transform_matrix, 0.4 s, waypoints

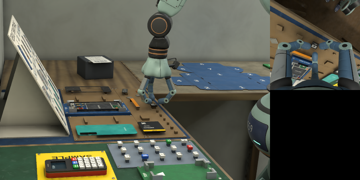R 374 -88 20, 1 -1 -100, -11 99 -1, 26, tips 0 -21 133, 18 10 133, -18 10 133. Base. Camera 622 1274 435, -13 -96 -26, -99 12 6
matrix: -0.994 -0.107 0.011 0.374 -0.107 0.994 -0.007 -0.088 -0.010 -0.008 -1.000 0.020; gripper: 0.026; thumb: 0.000 -0.021 0.133; index: 0.018 0.010 0.133; middle: -0.018 0.010 0.133
base: 0.000 0.000 0.000

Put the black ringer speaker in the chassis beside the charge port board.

matrix: -0.994 -0.107 0.011 0.373 -0.107 0.994 -0.007 -0.088 -0.011 -0.008 -1.000 0.008; thumb: 0.000 -0.022 0.132; middle: -0.018 0.010 0.132
